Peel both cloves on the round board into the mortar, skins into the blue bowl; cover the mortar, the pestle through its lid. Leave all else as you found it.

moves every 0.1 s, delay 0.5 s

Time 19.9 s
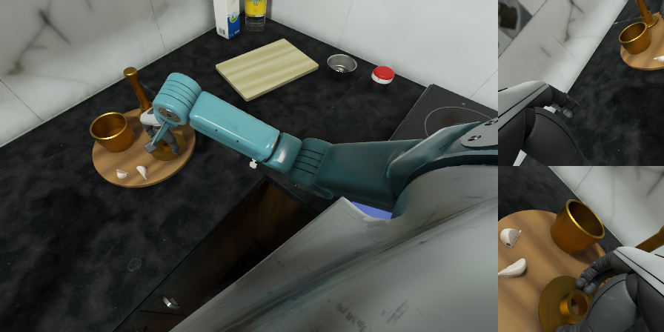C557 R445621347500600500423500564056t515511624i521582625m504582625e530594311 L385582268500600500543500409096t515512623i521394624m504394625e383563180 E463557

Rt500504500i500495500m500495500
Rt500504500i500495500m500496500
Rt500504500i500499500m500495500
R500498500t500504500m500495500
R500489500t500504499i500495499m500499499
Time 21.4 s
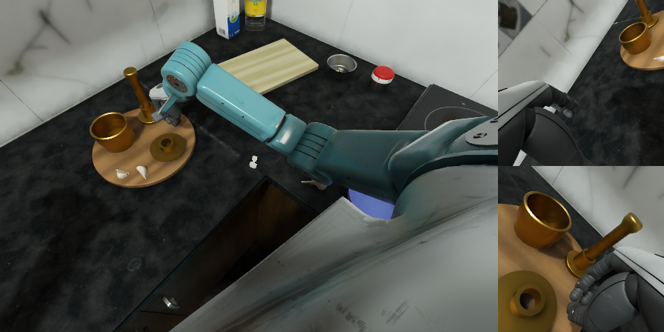C557 R451613361500600500427500569003t517541620i521556622m504562623e531590316 L385582268500600500543500409096t515512623i521394624m504394625e383564180 E463557

R511515525501504500500t500505500i500494500m500494500
R504520512t500505500i500494500m500494500
R501520504t500504499i500496499m500498499
R500516500t501515495i499489496m500495498
R500510500t502524490i498484493m501492496
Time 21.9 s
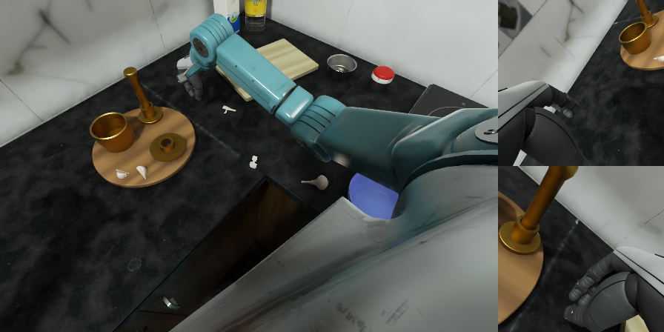C557 R463615389500600499436501577004t515538625i521556626m504557626e532581325 L385582268500600500543500409096t515512623i521394624m504394625e383563180 E463557

Rt502516494i499489495m500495498
R500501499t502507498i501493498m500499500
Rt502501499i503497499m500501500
R500500500t501501499m500501500
hold
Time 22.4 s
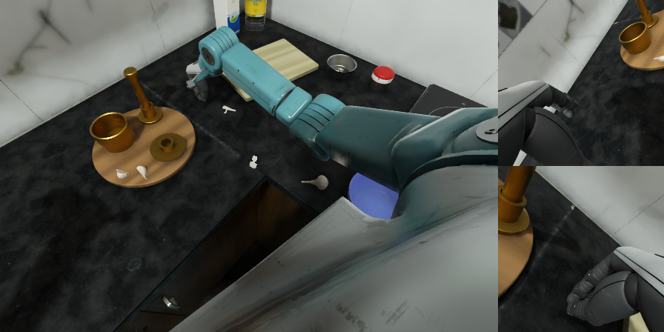C557 R464623392500600500438500578000t514544624i519552626m504550624e532582325 L385582268500600500543500409096t515512623i521394624m504394625e383563180 E463557

Rm500499500
hold
R500498500
R500489500t500498499i500502500m500504500
R499479498t500497500m500503500
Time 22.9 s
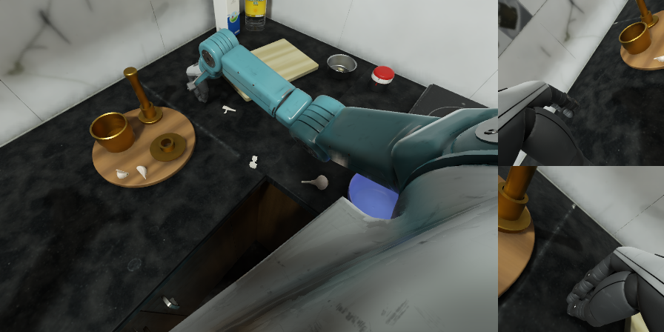C557 R464624392500600500438500578000t515542624i521552626m504551624e532582325 L385582268500600500543500409096t515512623i521394624m504394625e383564180 E463557

R495472487500498500500t500490500i500509500m500509500
R490472473500496500500t500494501i500505500m500504501
R485482460500494500500t500491501i500509500m500508501
R481493452500494500500t500489500i500511500m500511500
R479499448499493500500t501485500i500515500m500515500
R478500447499493500500t501484500i500516500m500517500
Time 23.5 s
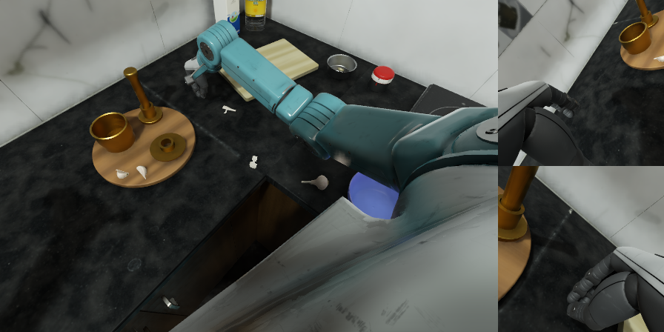C557 R463616390500600500437500578002t514538624i521555626m504555625e532581325 L385582268500600500543500409096t515512623i521394624m504394625e383564180 E463557

R479501447499493500500t500486500i500514500m500514500
R480501449500493500500t500491500m500509500
R482501456500494500500
R485500465499496500500e494505492
R492500480499498500500
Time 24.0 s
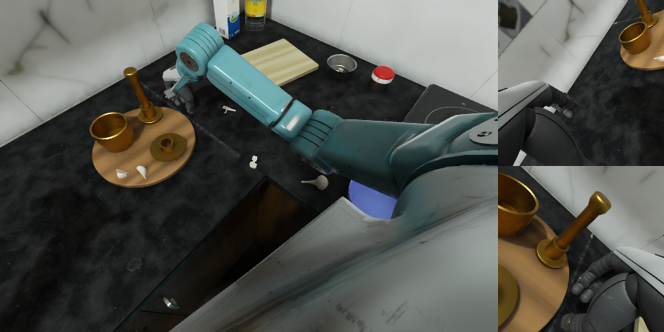C557 R454611366500600500429500570039t515520624i521574626m504573625e532588319 L385582268500600500543500409096t515512623i521394624m504394625e383564180 E463557

R497500493
hold
hold
hold
R501508503t500504500i500499500m500499500
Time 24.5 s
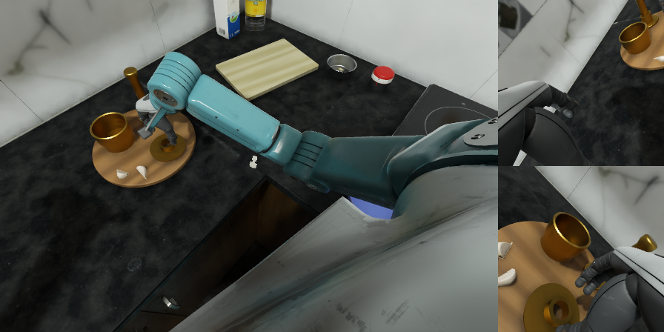C557 R446611346500600500423500564056t515511624i521582626m504582625e529592313 L385582268500600500543500409096t515512623i521394624m504394625e383563180 E463557

R501517504t501511500i499494500m500497500
R500522503t500504500i500498500m500499500
R500520501t500498500m500499500
R500512500
R500504500
hold
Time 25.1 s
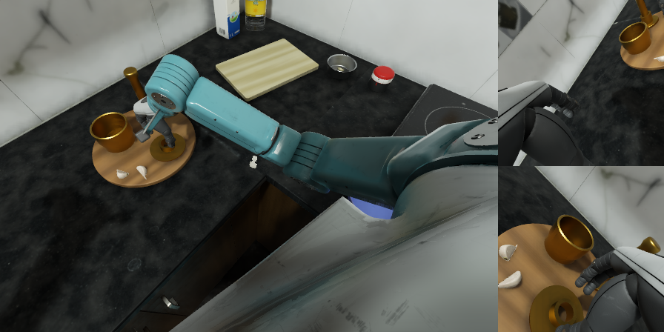C557 R445612346500600500423500564055t515512624i521582626m504582625e529592313 L385582268500600500543500409096t515512623i521394624m504394625e383563180 E463557

Rt500503500i500497500m500497500
R500500500t500505500i500495500m500495500
Ri500495500m500495500
Rt500504500i500495500m500495500
Rt500504500i500494500m500495500
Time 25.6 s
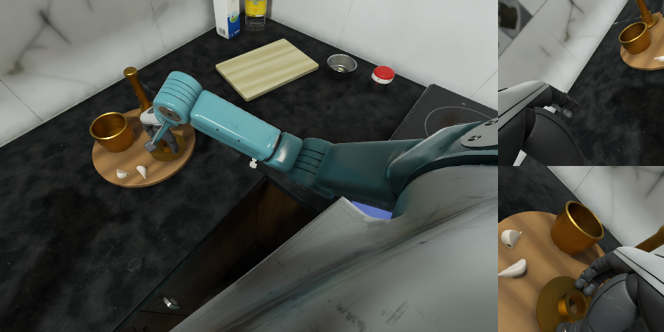C557 R446620347500600500423500564051t515514624i521580626m504580625e531594311 L385582268500600500543500409096t515512623i521394624m504394625e383563180 E463557

Rt500504500i500494500m500495500
Rt500504500i500494500m500495500
Rt500504500i500500499m500495500
Rt499500500i500498500m500499500
Rt500510498i499492498m500498499
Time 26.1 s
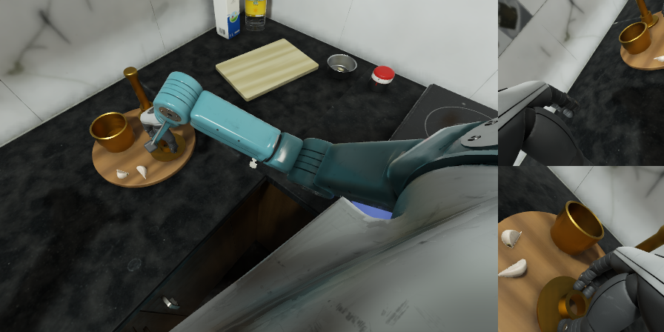C557 R446620347500600500423500564040t515519624i521574626m504574625e531594311 L385582268500600500543500409096t515512623i521394624m504394625e383563180 E463557

Rt501519496i499486497m500495498
Rm500494498
Rt502519495i499486496m500493498
Rt502519495
Rt502520495i500485496
Ri500485496
Rt502521494
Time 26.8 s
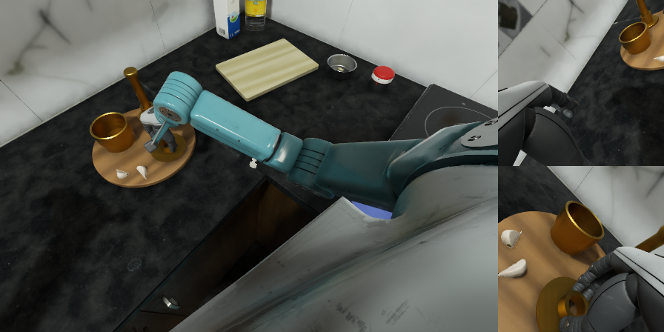C557 R446620347500600500423500564031t515523624i521569625m504569625e531594311 L385582268500600500543500409096t515512623i521394624m504394625e383563180 E463557

Ri499485496m501493498
Rt503522494
Ri499484496
R500495500t503523493m500492497
R500486501i498483495
R505480507t502525492i498482494
R514482518t502525492i498481494m501491497
R523489530i499481494
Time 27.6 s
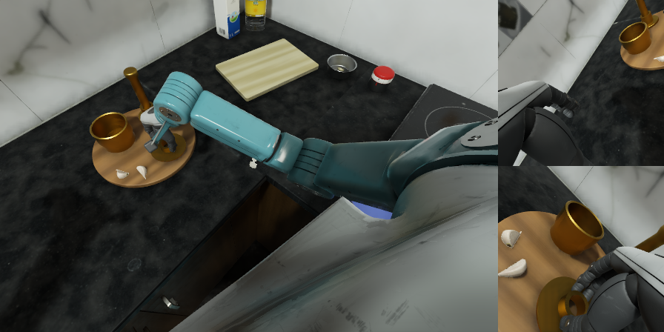C557 R446620347500600500423500564030t515523624i522569625m504568625e531594311 L385582268500600500543500409096t515512623i521394624m504394625e383563180 E463557

R529494538
R529497543500501500500
R524498547500503500500
R516499550500505499500
R508501552500508499500
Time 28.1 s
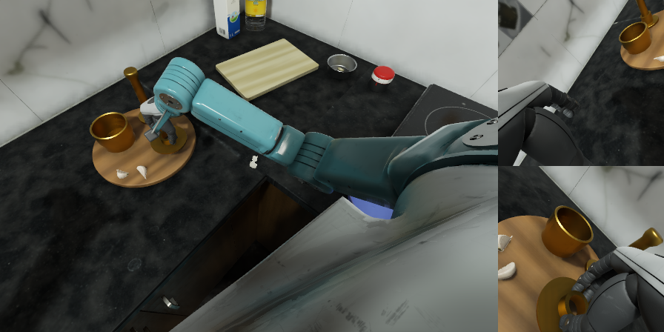C557 R449613352500600500423500564030t516524624i521568626m503568625e533591315 L385582268500600500543500409096t515512623i521394624m504394625e383563180 E463557

R502502551501510500500
R498502549501511500500
R496506540501509500500
R496513526501506500500
R498518513501503500500
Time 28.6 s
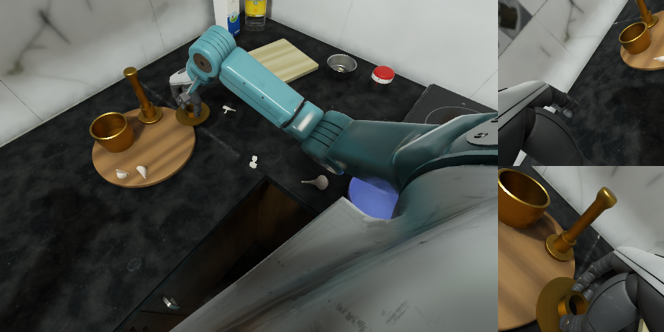C557 R461613375500600499426501567029t516524624i522568626m504568625e536584323 L385582268500600500543500410096t515512623i521394624m504394625e383563180 E463557

R499519505
R500516501
R500511499t501525492
R499505499
hold
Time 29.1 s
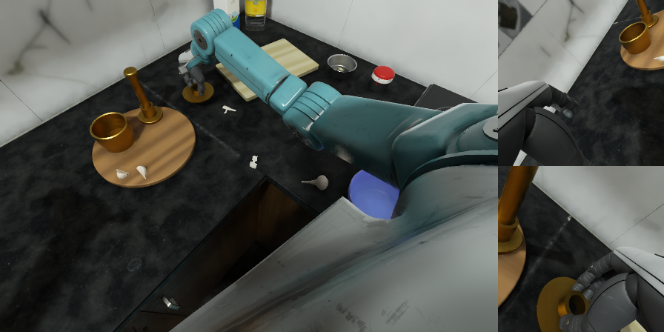C557 R460617395500600499437501577030t516524624i522568626m504568625e527576327 L385582268500600500543500410096t515512623i521394624m504394625e383563180 E463557

hold
R500500500
hold
Rt501531489i499478492m501489496
Rt504546478i498467486m501483493
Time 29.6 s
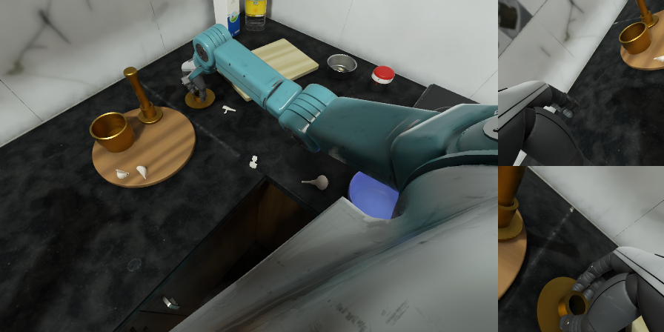C557 R460623396500600500437500578030t516524624i522568626m504568625e527577326 L385582268500600500543500409096t515512623i521394624m504394625e383563180 E463557

R500500500t506551473i498464483m501481492
Rt507552471i497463482m501479491
R500501500t506542482i497472489m501484494
Rt502515496i499490497m501494498
Rt500499500i501500500m501500500
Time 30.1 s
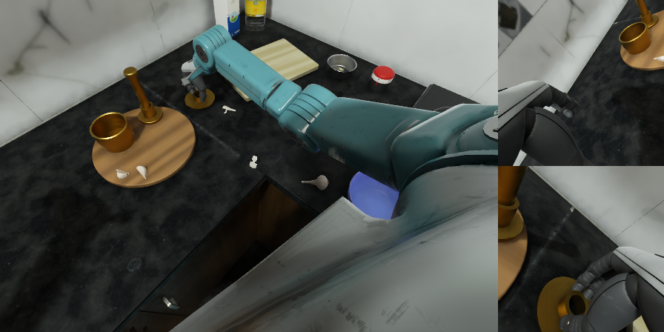C557 R460624396500600500437500578028t514524624i523567625m504568625e527577326 L385582268500600500543500409096t515512623i521394624m504394625e383563180 E463557

Rt500499500i503501500m501501500
Rt500499500i501502500m500502500
Rt500499500i501502500m500502500
Rt500496500i500506500m500506500
Rt501490500i499511500m500511500
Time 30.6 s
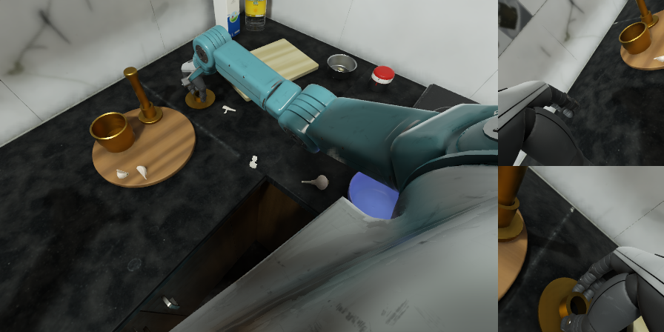C557 R460624396500600500437500578031t514523624i522568626m504569625e526577326 L385582268500600500543500409096t515512623i521394624m504394625e383563180 E463557

Rt501493500m500508500
Ri499505500
hold
hold
R500498500
